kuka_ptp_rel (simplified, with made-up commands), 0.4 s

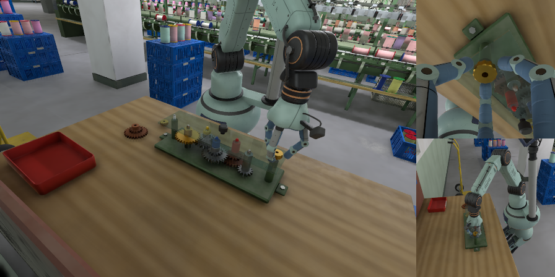R joints -47 24 92 -8 58 117, 350 374 116, 0 0 -100, 40 -92 0, 38, tips 0 -27 146, 23 13 147, -23 13 146. Torso joints 227. Base. Camera 841 449 446, -72 -42 -55, -54 84 8

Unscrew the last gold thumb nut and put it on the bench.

PTP_REL {A1 0.00, A2 0.00, A3 0.00, A4 0.00, A5 -0.01, A6 -0.91}
GRIP(28.1)
SET_thumb({thumb_x 0.0, thumb_y 3.6, thumb_z 1.0})
SET_index({index_x -4.9, index_y -2.9, index_z -0.1})
SET_middle({middle_x 4.3, middle_y -1.6, middle_z 1.1})
